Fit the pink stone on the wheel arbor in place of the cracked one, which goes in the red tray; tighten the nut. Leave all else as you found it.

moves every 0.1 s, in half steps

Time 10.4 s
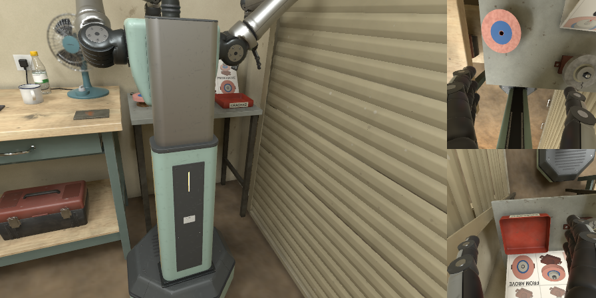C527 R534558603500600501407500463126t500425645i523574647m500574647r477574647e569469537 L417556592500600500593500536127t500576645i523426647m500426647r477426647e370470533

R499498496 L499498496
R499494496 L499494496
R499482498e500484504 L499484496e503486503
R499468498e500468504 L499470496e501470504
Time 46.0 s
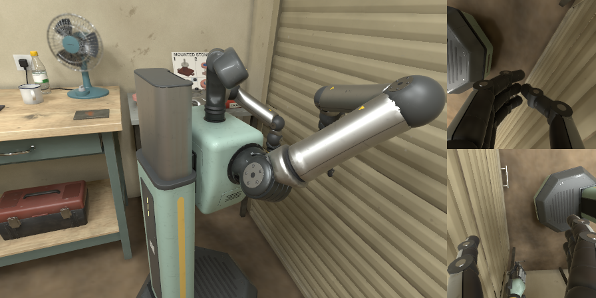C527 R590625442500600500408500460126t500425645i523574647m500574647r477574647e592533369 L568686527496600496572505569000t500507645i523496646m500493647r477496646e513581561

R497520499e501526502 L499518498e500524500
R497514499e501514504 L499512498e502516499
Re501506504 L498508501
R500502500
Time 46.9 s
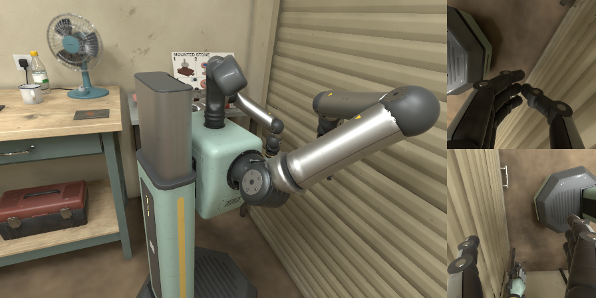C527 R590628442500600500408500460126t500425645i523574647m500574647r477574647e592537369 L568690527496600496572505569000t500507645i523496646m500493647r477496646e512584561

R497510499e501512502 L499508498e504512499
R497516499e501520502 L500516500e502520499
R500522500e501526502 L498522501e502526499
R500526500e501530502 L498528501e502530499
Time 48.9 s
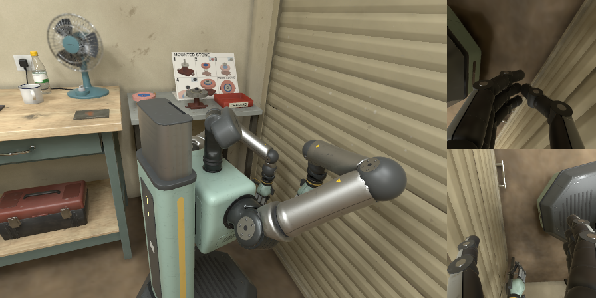C527 R590670442500600500408500460126t500425645i523574647m500574647r477574647e592576369 L568732527496600496572505569000t500507645i523496646m500493647r477496646e513624561

R497540499e501542502 L500540500e502542499
R499542498e501542502 L497542499e502544499
R499542498e501542502 L497540499e500544500
R498538501e501542502 L500536500e500542500
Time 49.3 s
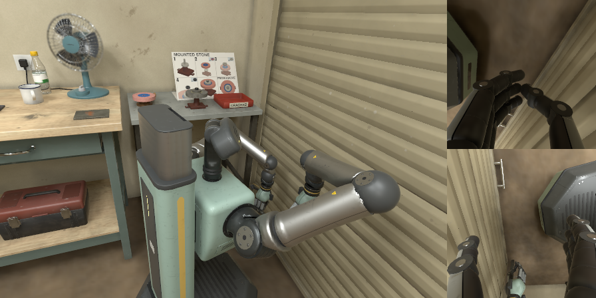C527 R590679442500600500408500460126t500425645i523574647m500574647r477574647e592585369 L568741527496600496572505569000t500507645i523496646m500493647r477496646e513634561

R498540501e503544503 L500540500e502544499
R500540500e503542503 L500542500e502544499
R499538498e501540502 L499538498e502540499
R497536499e500540500 L499536498e502538499
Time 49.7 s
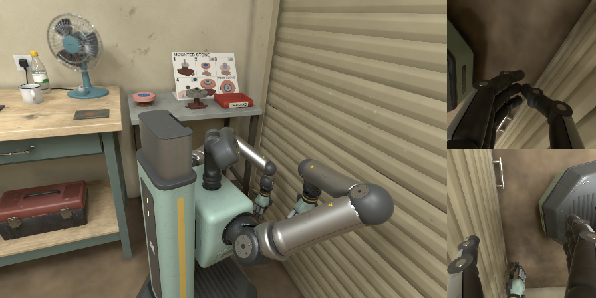C527 R590688442500600500408500460126t500425645i523574647m500574647r477574647e593595369 L568750527497600496572505569000t500507645i523496646m500493647r477496646e513643561

R497540499e501542502 L498540501e502542499
R500542500e501542504 L498542501e502544499
R500540500e501542502 L500540500e500544500
R498538501e501542502 L500538500e500542500
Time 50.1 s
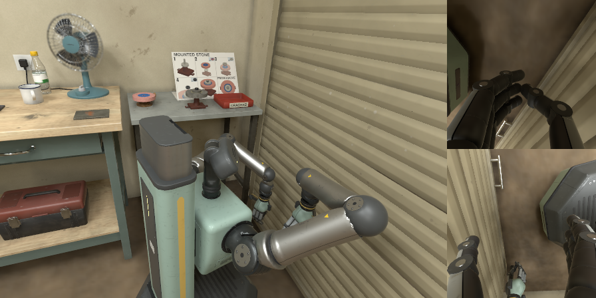C527 R590696442500600500408500460126t500425645i523574647m500574647r477574647e592604369 L568758527496600496572505569000t500507645i523496646m500493647r477496646e513652561

R497542499e503542501 L500540500e502544499
R499540498e501542502 L497538499e502542499
R500540500e501542502 L499540498e502542499
R498540501e501542502 L500542500e502544499
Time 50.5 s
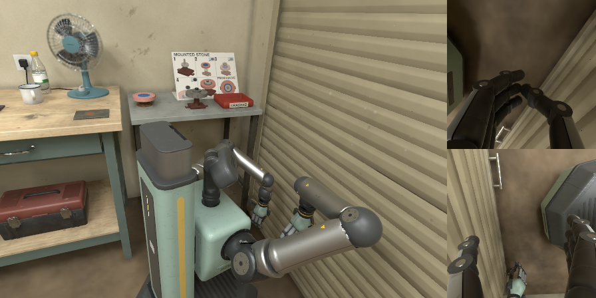C527 R590705442500600500408500460126t500425645i523574647m500574647r477574647e592613369 L568767527496600496572505569000t500507645i523496646m500493647r477496646e513661561

R497540499e501542502 L500542500e502544499
R499540498e503542501 L500540500e500544500
R500538500e503542501 L500536500e500540500
R500538500e501540502 L498536501e500540500
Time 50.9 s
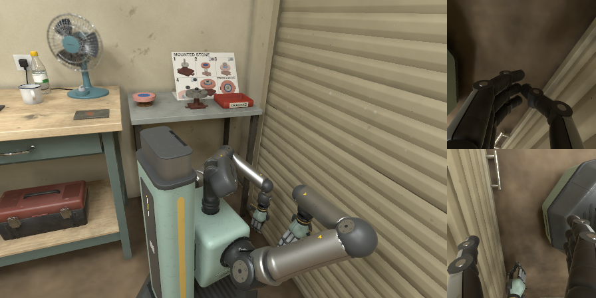C527 R590716442500600500408500460126t500425645i523574647m500574647r477574647e593622369 L568777527497600496572505569000t500507645i523496646m500493647r477496646e513670561

R499538498e501540502 L497538499e502542499
R497536499e501540502 L499538498e502540499
R498532501e498538501 L500532500e500536500
R500526500e496534500 L500524500e500532500
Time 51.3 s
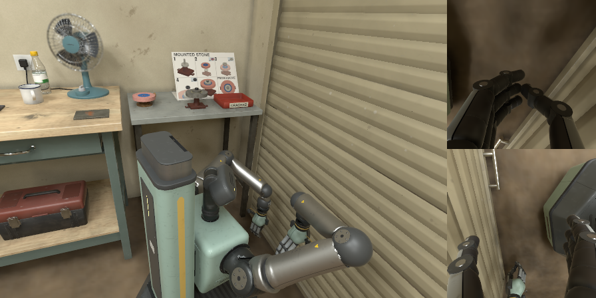C527 R590723442500600500408500460126t500425645i523574647m500574647r477574647e592630369 L568784527496600496572505569000t500507645i523496646m500493647r477496646e513678561

R500518500e498526501 L500518500e500524500
R500510500e501514502 L500510500e502514499
L500506500
hold
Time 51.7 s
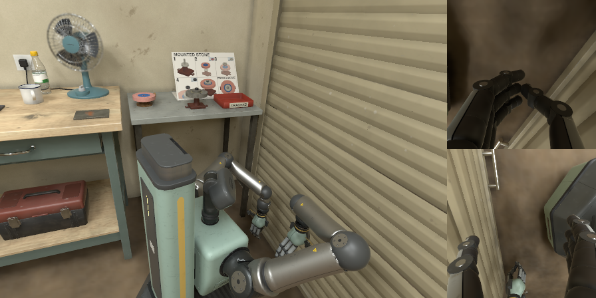C527 R590725442500600500408500460126t500425645i523574647m500574647r477574647e592634369 L568787527496600496572505569000t500507645i523496646m500493647r477496646e513682561

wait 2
Lt500499500i500498501m500502499r500498501
Lt500510504i500486505m500488504r500486505
Lt500534508i500449506m500463506r500448506
Lt500557503i500416490m500453503r500416490
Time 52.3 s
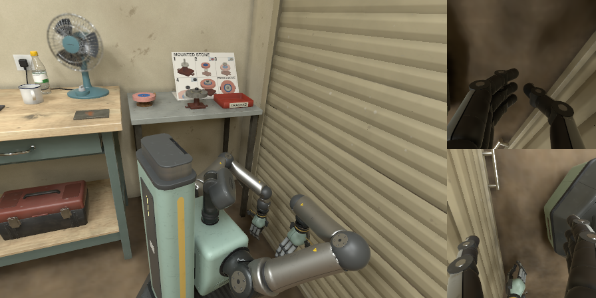C527 R590725442500600500408500460126t500425645i523574647m500574647r477574647e592634369 L568787527496600496572505569021t500517649i523477652m500479652r477478653e513682561

Lt500552498i500421477m500454497r500421477
Lt500539493m500465493r500451476
Lt500523494m500478495
Li500490492m500489497r500492493
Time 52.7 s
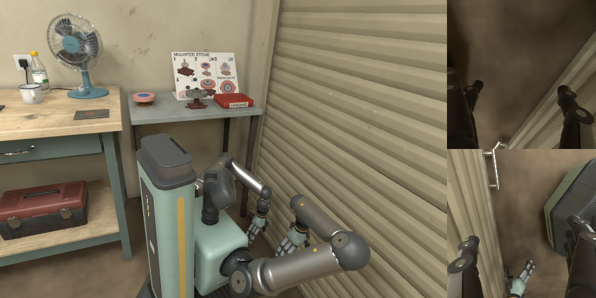C527 R590725442500600500408500460126t500425645i523574647m500574647r477574647e592634369 L568787527496600496572505569122t500569647i523404635m500430648r477401632e513682561

Lt500505498
L493500505500496500500t500500499i500495495m500501499
L481502516502490499500t500496499m500505499
L466504533502480499500t500493499i500498498m500508499
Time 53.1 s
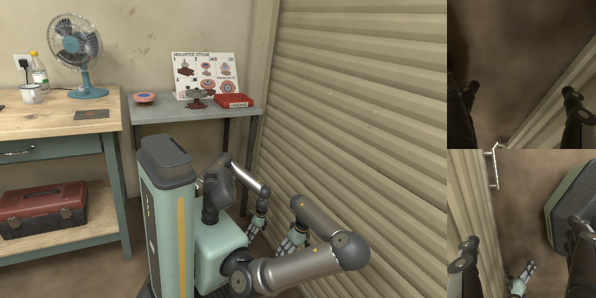C527 R590725442500600500408500460126t500425645i523574647m500574647r477574647e592634369 L567787528497600496571505570127t500573646i523400631m500428647r477398629e511682562

L450506548502470499500t500491499m500510499
L441508556502464499500t500490500m500510500
L437508558502464499500t500491500m500510500
L438508560504464500500t500493500m500511500e428506525
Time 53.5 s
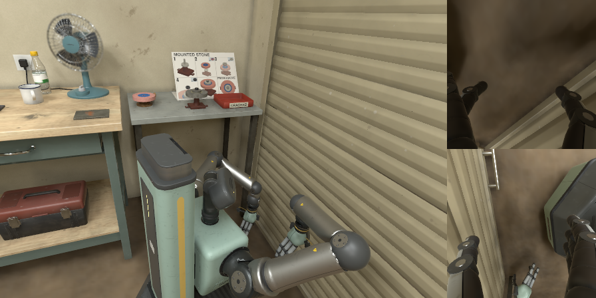C527 R590725442500600500408500460126t500425645i523574647m500574647r477574647e592634369 L554789540498600497550503587101t500561645i523400632m500442646r477398629e496685569

L440508559504464500500t500494499m500511500e432504519
L440508559502462499500t500494499m500511499e427510516
L437510562502462499500t500493499m500511494e422512514
L436510567502462499500t500492500m500511490
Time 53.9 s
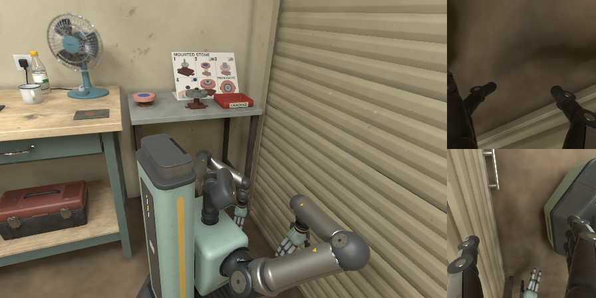C527 R590725442500600500408500460126t500425645i523574647m500574647r477574647e592634369 L543791552499600498527502596083t500555645i523400632m500454646r477398629e479686573

L437510573502460499500t500491499m500511487
L435512580502456499500t500491496m500510490
L439514583502458499500t500491493m500510494
L441514589503460501500t500491490m500510498e443510497
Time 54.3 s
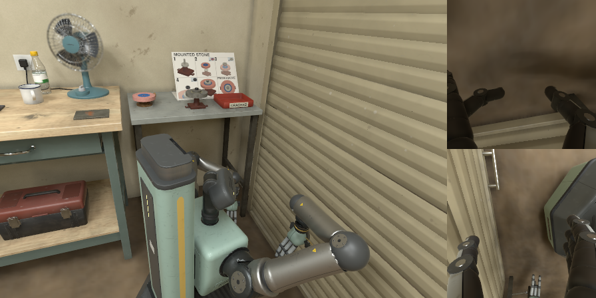C527 R590725442500600500408500460126t500425645i523574647m500574647r477574647e592634369 L527794571500600499492501600055t500543642i523400632m500471631r477398629e461690573

L446514591503460501500t500491487m500506499e462504496
L452514595502460499500t500490491m500505500e473508496
L454516594502462499500t500491495m500503500e475520497
L455514591503464501500t500493498e483522500
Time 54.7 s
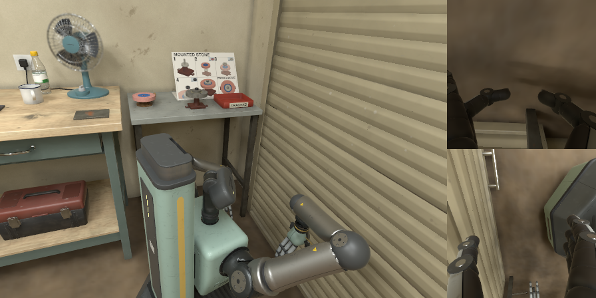C527 R590726442500600500408500460126t500425645i523574647m500574647r477574647e592634369 L517798592500600500463500593036t500531629i523400632m500478631r477398629e454693572

L456512584501466502500t500494500e494516502
L466508570502472499500t500494501e502504499
R499500498 L473506552502478499500t500496500i500498498m500503499e503504501
L485502532503486501500t500501500i500497497m500501500
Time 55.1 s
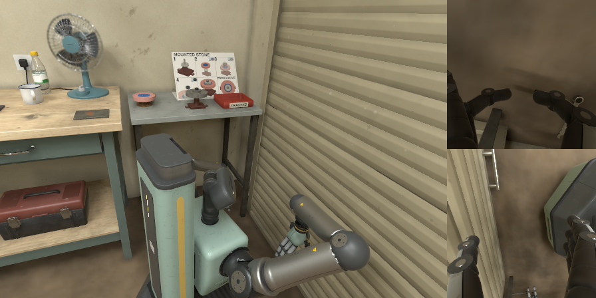C527 R590725442500600500408500460126t500425645i523574647m500574647r477574647e592634369 L509801606500600500445500583029t500525629i523400632m500479631r477398629e453695572

L494500513t500498500m500499500
Lm500499500
Lt500498500i500497498
hold
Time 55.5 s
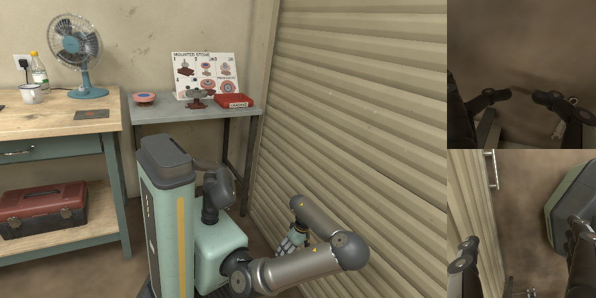C527 R590725442500600500408500460126t500425645i523574647m500574647r477574647e592634369 L508801609499600500441499581027t500523629i523400632m500479630r477398629e454695572

Li500497497
hold
L504496499i500499499
hold
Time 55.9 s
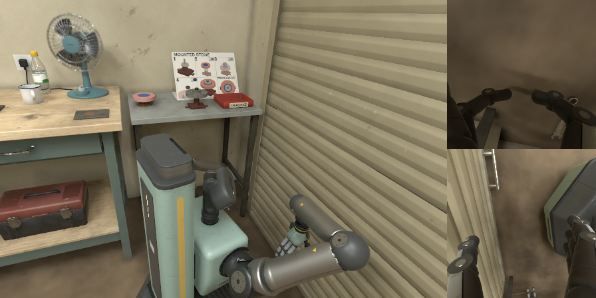C527 R590725442500600500408500460126t500425645i523574647m500574647r477574647e592634369 L508801609499600500441499581026t500523629i523397629m500479630r477398629e454695573

hold
hold
B501502500
B504509499
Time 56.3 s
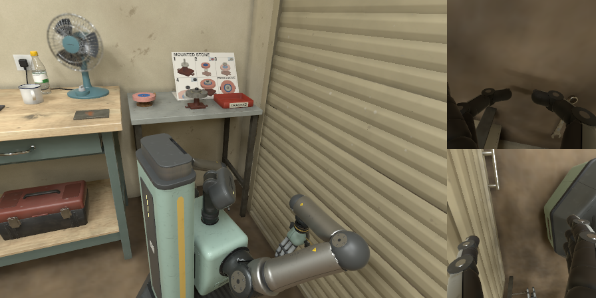C527 R590726443500600500408500460126t500425645i523574647m500574647r477574647e592634369 L508801610499600501442499581026t500523629i523397629m500479630r477398629e454695573

B508521498
B513534497
B517544496
B520552495
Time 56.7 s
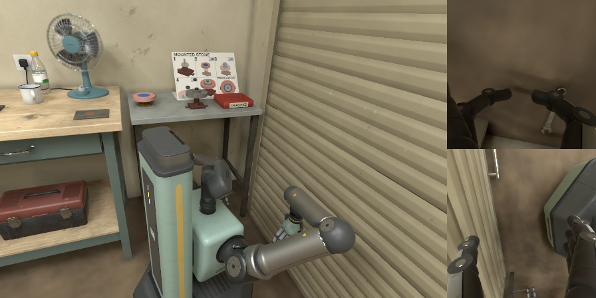C527 R587726459500600500408500461126t500425645i523574647m500574647r477574647e588634382 L507801626499600501442499582026t500523629i523397629m500479630r477398629e452695587

B521556495
B521556495
B521554495
B519549496
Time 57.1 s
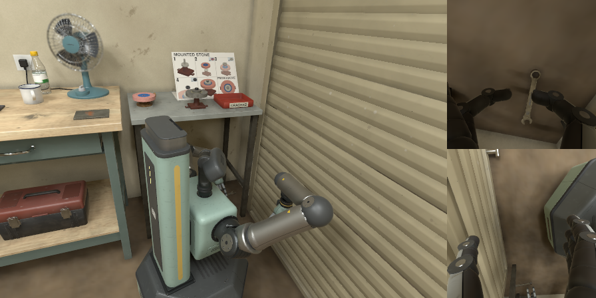C527 R582725482500600500407500463126t500425645i523574647m500574647r477574647e582634406 L505801651499600500444499583026t500523629i523397629m500479630r477398629e450695613

B516543497
B512532497
B507519498
B503508499
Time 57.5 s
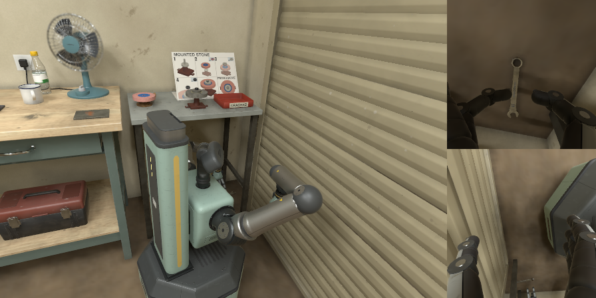C527 R580726494500600500407500463126t500425645i523574647m500574647r477574647e579634421 L504801663500600500444500583026t500523629i523397629m500479630r477398629e448695629

hold
hold
hold
hold
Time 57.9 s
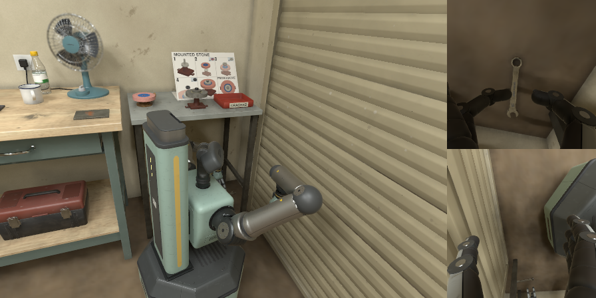C527 R580726494500600500407500463126t500425645i523574647m500574647r477574647e579634421 L504801664499600500444499583026t500523629i523397629m500479630r477398629e448695629

hold
L502500499
L510510504501502493500
L522522511506502487500
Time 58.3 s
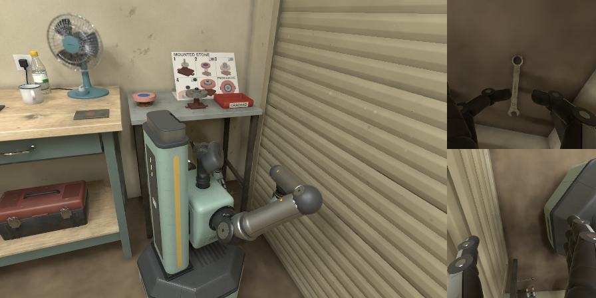C527 R580726494500600500407500463126t500425645i523574647m500574647r477574647e579634421 L505802664501600501445500583026t500523629i523397629m500479630r477398629e448695629

L527532513509502484500
L531534513508504482500
L531536513506504483500
L532534515506502483500
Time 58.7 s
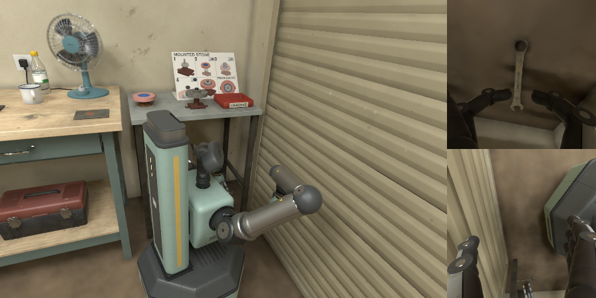C527 R580725494500600500407500463126t500425645i523574647m500574647r477574647e579634421 L512810667514599505447503585026t500523629i523397629m500479630r477398629e448699629

L532528515506502487500
L534526514
L536522514501500497500
L534520514
